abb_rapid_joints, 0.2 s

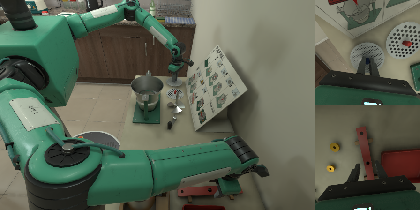R joints 103 52 -122 69 -74 73 17, 683 -499 57, 0 0 -100, -7 -100 0, 46. L joints 102 26 -126 77 -71 64 -1, 691 189 25, 0 0 -100, -71 -71 0, 13. Torso joints 584. Base. Camera 450 -674 624, 11 72 -68, 99 -13 2
T_ROB_R: MoveAbsJ [103.1,51.8,-122.2,68.9,-74.3,72.7,16.5], vmax, fine, tool0;
T_ROB_R: g_MoveTo 46.3;
T_ROB_L: MoveAbsJ [102.5,25.6,-125.6,77.5,-70.6,63.9,-1.3], vmax, fine, tool0;
T_ROB_L: g_MoveTo 12.5;
Set_torso [584.0];
Set_base [0.0,0.0,0.0];

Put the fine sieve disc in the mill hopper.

T_ROB_R: MoveAbsJ [103.1,51.9,-122.2,69.0,-74.3,72.7,16.5], vmax, fine, tool0;
T_ROB_L: MoveAbsJ [105.3,26.1,-124.7,79.8,-69.8,66.1,0.1], vmax, fine, tool0;
T_ROB_L: g_MoveTo 0.0;
Set_base [0.1,0.0,0.0];
